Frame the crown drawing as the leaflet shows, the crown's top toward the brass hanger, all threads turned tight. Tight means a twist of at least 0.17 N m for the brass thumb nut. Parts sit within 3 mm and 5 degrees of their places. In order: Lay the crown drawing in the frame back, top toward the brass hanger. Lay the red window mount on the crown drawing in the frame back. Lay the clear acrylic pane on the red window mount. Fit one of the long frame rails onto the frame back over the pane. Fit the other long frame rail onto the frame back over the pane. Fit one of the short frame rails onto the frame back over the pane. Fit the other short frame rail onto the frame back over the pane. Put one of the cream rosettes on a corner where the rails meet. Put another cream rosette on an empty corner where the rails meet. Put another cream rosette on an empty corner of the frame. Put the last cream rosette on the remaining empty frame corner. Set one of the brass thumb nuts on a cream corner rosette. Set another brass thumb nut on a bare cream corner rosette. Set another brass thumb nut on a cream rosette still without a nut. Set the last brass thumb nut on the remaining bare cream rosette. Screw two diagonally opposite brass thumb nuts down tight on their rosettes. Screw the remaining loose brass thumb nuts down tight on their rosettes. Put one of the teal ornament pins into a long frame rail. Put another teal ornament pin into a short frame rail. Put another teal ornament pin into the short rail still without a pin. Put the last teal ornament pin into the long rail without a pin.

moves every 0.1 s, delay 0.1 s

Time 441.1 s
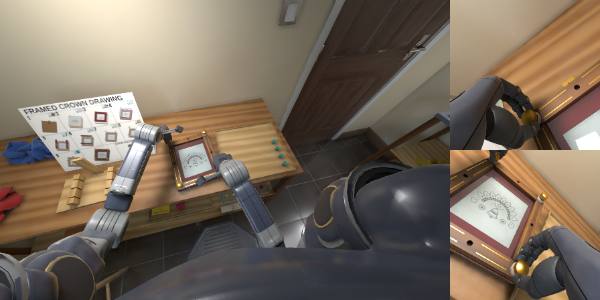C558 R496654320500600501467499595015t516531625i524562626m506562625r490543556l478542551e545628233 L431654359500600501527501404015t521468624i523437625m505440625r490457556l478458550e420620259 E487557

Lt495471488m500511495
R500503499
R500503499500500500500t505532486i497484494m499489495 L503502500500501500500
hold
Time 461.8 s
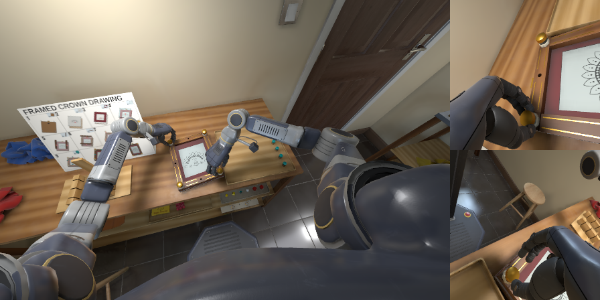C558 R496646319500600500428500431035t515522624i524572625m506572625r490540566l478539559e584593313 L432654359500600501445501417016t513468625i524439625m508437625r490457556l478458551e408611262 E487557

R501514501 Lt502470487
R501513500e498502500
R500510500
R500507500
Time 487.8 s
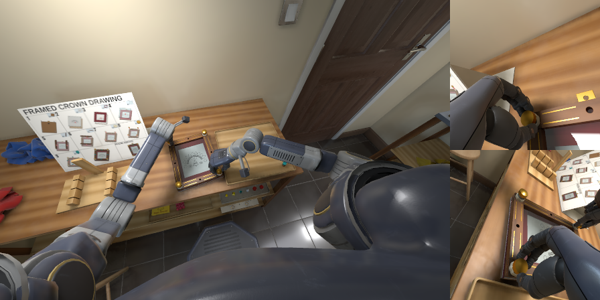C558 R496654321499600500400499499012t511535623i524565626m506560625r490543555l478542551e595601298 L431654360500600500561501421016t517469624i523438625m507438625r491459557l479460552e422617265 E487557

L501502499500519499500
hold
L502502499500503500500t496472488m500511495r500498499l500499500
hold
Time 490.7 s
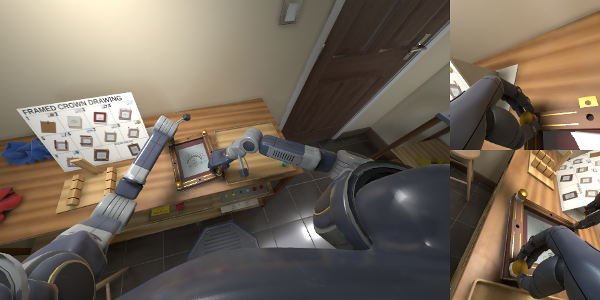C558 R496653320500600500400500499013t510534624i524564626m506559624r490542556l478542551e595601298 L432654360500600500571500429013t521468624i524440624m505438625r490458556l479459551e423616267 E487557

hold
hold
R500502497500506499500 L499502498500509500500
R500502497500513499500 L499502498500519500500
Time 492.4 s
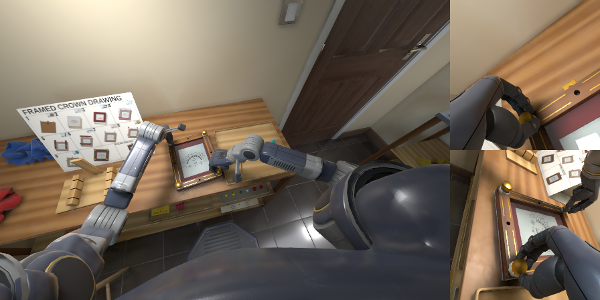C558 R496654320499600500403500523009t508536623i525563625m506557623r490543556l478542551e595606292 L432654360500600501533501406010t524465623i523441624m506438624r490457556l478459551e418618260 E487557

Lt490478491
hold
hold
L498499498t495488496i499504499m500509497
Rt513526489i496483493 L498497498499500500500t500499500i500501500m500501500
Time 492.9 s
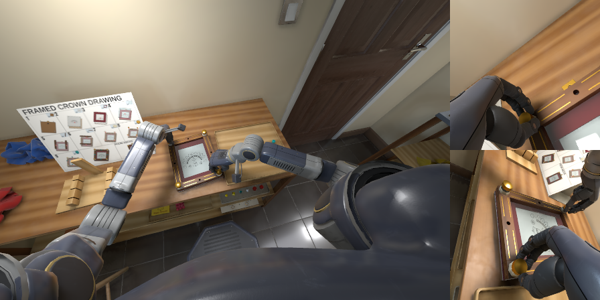C558 R496654320500600500403500523009t508536623i525563625m506557623r490543556l478542551e595606292 L432654360500600501532501405009t524465623i524442624m505439625r490457556l478459551e417618260 E487557

L498497498t500501500i500499500m500499500
Lt500502500i500498500m500498500
Lt499503499i500497499m500497499
Lt490499500i499500500m501502499r500503510l501502508
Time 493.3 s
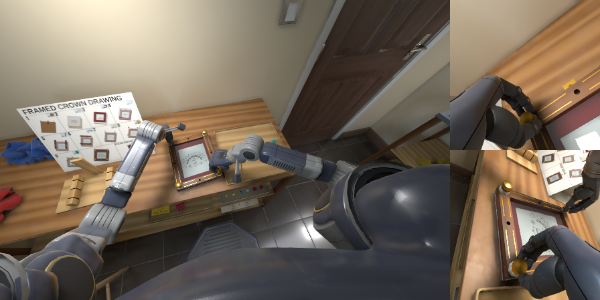C558 R496654320500600500403500523009t508536623i524563625m507557623r490543556l478542551e595606292 L432653359500600500532500405014t526467623i524440625m505437625r490457556l478459551e417617260 E487557

Lt491491498i499504499m501506498r500503508l501502506
Lt493487497i499506499m500507498r500501503l500501502
Lt497483495i499507498m500508497l500500498
Lt498481494i499507498m500509497
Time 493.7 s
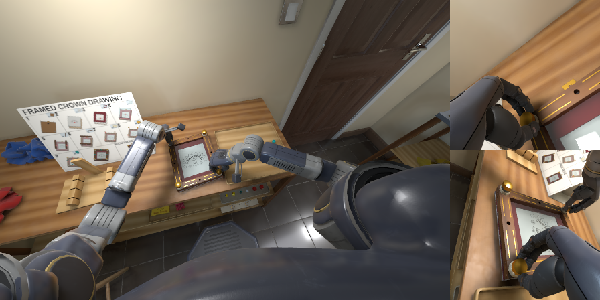C558 R496654320500600500403500523009t508536623i523564625m507557623r490543556l478542551e595606292 L432653359500600500532500405015t521468624i524440624m506437625r490459562l479460556e417617260 E487557

L498499499t499478492i498508497m500511496r500499497l501499498
Lt499476491i498510497m499512495l501499498
Rt514526489m499493498 Lt500473489i498511496m499514494r500499497
Lt500472488i498512496r500499497l500499498
hold
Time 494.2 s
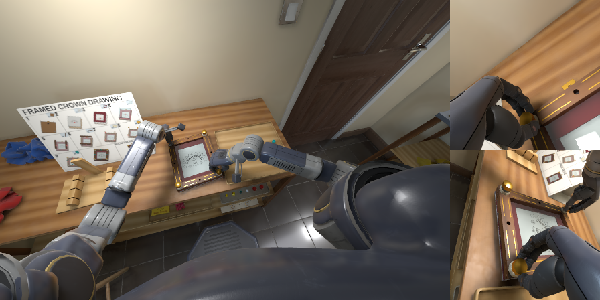C558 R496654320500600500403500523009t509536623i523564625m506557623r490543556l478542551e595606292 L432653359500600500532500405013t522467624i523440624m505437625r490458559l479459553e417617260 E487557

Lt496478490m500514493l500499498
L497501498t494480491
Ri497482493m500497498 L499502498t493487494i499509497m500511495
L499502497
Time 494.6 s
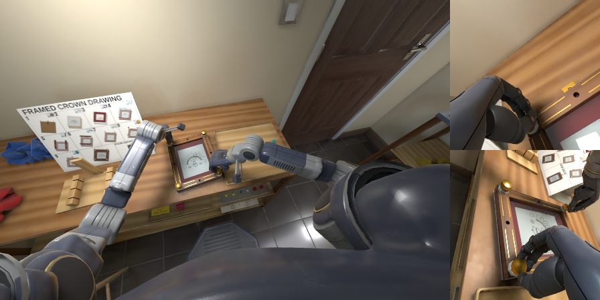C558 R496654320500600500403500523008t510536623i524564625m506554623r490543556l478542551e595606292 L432653360500600500532500405000t526452619i522445623m505441623r490457556l478458551e417617260 E487557

L499502497
R499501497 Lt493488495m500511496
Li499509497
L499501497t492490496i499508497
L500495497t491493498i499507498m500509497
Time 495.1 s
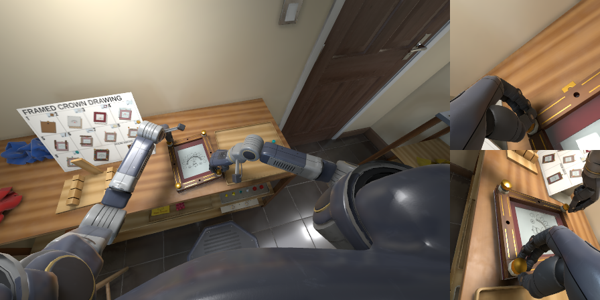C558 R496654320500600500403500523008t510537623i523565625m506555623r490543556l478542551e595606292 L432654360500600501532501405000t527450619i523445624m505442624r490457556l478458551e417618260 E487557

Ri498481493m500498500 L500488497t491497499m500507497
L501486497t491498500i499508497m500506498
L502488497500496499500t493499500
L501494499500477500500t492505502i500503499m500497501r500500502l500501501
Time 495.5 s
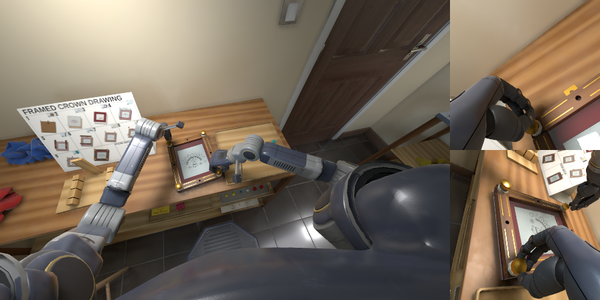C558 R496654320500600500403500523008t510537623i524564625m506555623r490543556l478542551e595606292 L432650359500600500532500405000t524450619i523443625m506447623r490457556l478458551e417617261 E487557

L500498500500456500500t492517504i501493500m501486503r500502506l501502505
L500499500500446500500t492526504i501486500m501480503r500502505e524488535
L500499499500447500500t496522503r500502507l501502507
L500498499500465501500i500491500
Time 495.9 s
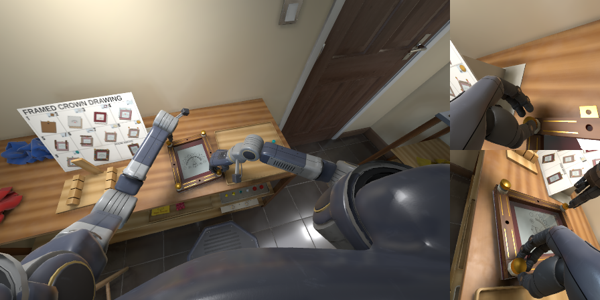C558 R496654320500600500403500523008t510537623i525564625m506555623r490543556l478542551e595606292 L431649359501600500583499444020t516469624i524434625m506434625r490459561l479460555e423615270 E487557

L501499498500485501500m500497500r500500504
Lt500502500
L499500499500499500500
hold
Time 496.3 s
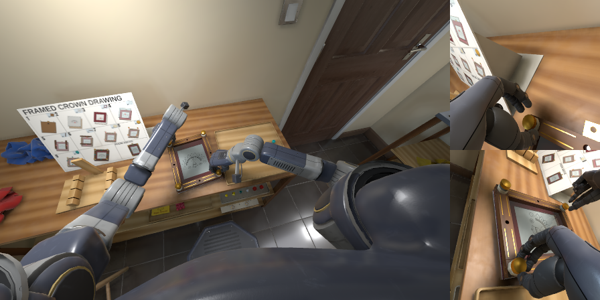C558 R496654320500600500403500523008t510537623i525565625m506555623r490543556l478542551e595606292 L432649359500600500593500464034t515478624i524429625m507428625r490460566l479461559e428612277 E487557

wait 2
Ri496480493m500499500
L499499498
L498499498
hold
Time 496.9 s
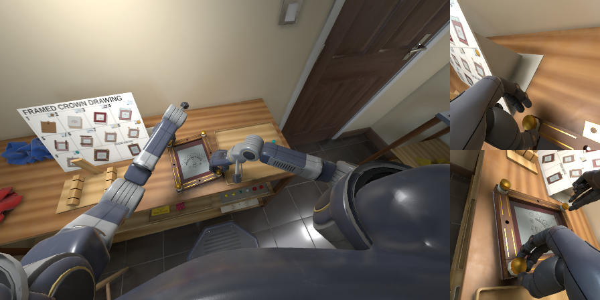C558 R496654320500600500403500523008t510537623i524565625m506555624r490543556l478542551e595606292 L432649359500600500593500464035t515478624i524429625m506428625r490460566l479461559e428612277 E487557

hold
L499499499
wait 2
L499500497500503500500
L499500496500506500500
L500501496500507500500
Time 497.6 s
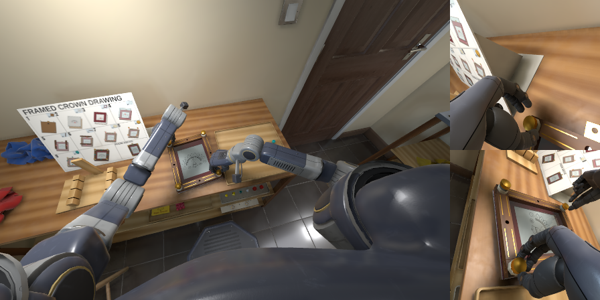C558 R496654320500600500403500523008t510537623i524565625m506555624r490543556l478542551e595606292 L431649359500600500593500463035t515478624i524429625m506428625r490460566l479461559e428612276 E487557

L500502496500507500500
L499504496500505500500
Ri496479492m500499500 L499507497500503500500
L500508498
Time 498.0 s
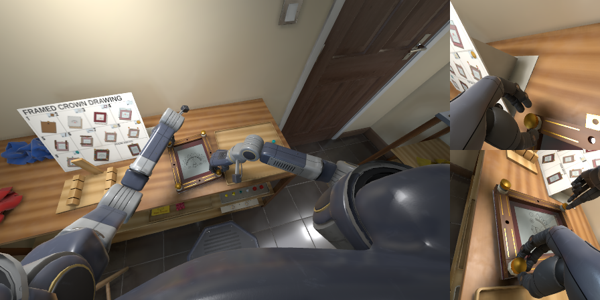C558 R496654320500600500403500523008t510537623i524565625m506555624r490543556l478542551e595606292 L431650358500600500589500454035t515478624i524429625m506428625r490460566l479461559e426614273 E487557

L499507499
L499504499
hold
hold
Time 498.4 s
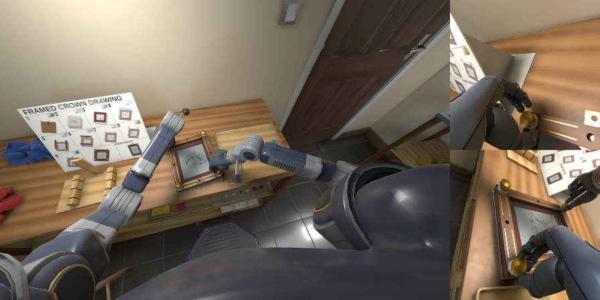C558 R496654320500600500403500523008t510537623i524565625m506555624r490543556l478542551e595606292 L431653358500600500588500453035t515478624i524429625m506428625r490460566l479461559e426615272 E487557

Lt500496500i500504500m500504500
L500500499t500495500m500505500
Li500504500
Lt500496500i500504500m500505500
Lt500496500i500504500m500502500
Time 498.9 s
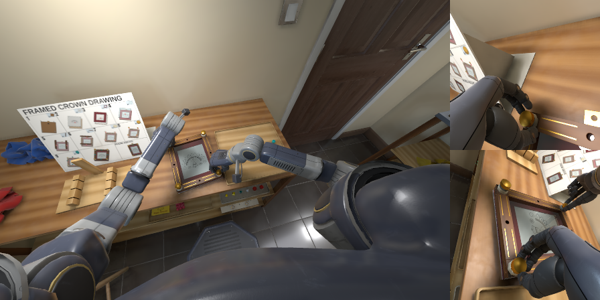C558 R496654320500600500403500523008t510537623i524565625m506555624r490543556l478542551e595606292 L431653358500600500588500453027t515474624i524432625m506432625r490460566l479461559e427615272 E487557

Li500504500m500499500
Lt500496500i500505500m500499500
Lt500496500i500505500
Rt511525490 Lt500496500i500501500
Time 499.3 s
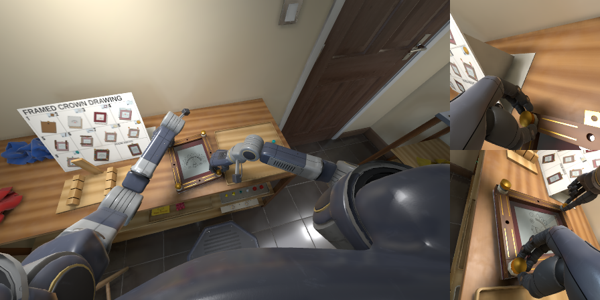C558 R496654320500600500403500523008t510537623i524565625m506555624r490543556l478542551e595606292 L431653358500600500588500453021t515470624i524436625m507433625r490460566l479461559e427615272 E487557

Lt500498499i500501499m500502499
Lt500495498i499503499m500504499r500500498l500499499
Lt501493498i499505499r500500497l500500497
hold
Lm500504499r500500497l501500497
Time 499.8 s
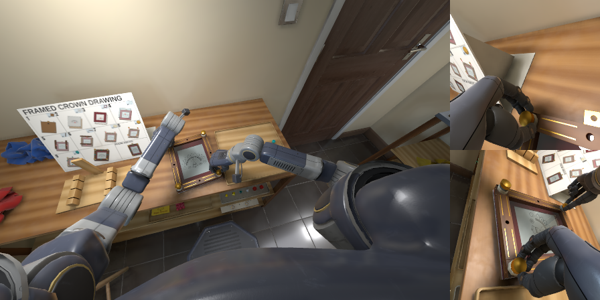C558 R496654320500600500403500523008t510537623i524565625m506555624r490543556l478542551e595606292 L431653358500600500588500453017t515468624i524438625m507433625r490460564l479461557e427615272 E487557

Lr500500497l501499497
hold
Lr500500497l500500498
L499499498t500495499i499503499m500503499l500500499
L497499497t500498500i500501500m500501500r500500501
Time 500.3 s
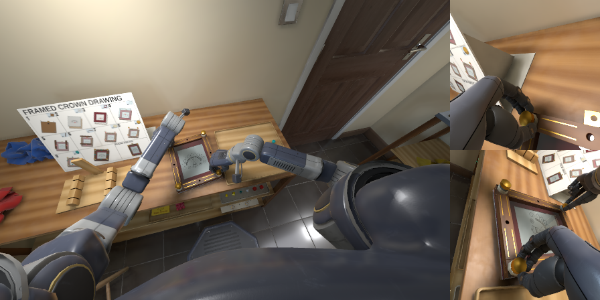C558 R496654320500600500403500523008t510537623i524565625m506555624r490543556l478542551e595606292 L431653358500600500588500453017t515468624i524438626m507433625r490460560l479460554e427615272 E487557

L496499497t500501500i500499500m500499500l500500501
L496499497t500502500i500498500m500497500
Lt500503500i500496500m500496500
Lt499503500i500496500m500495500
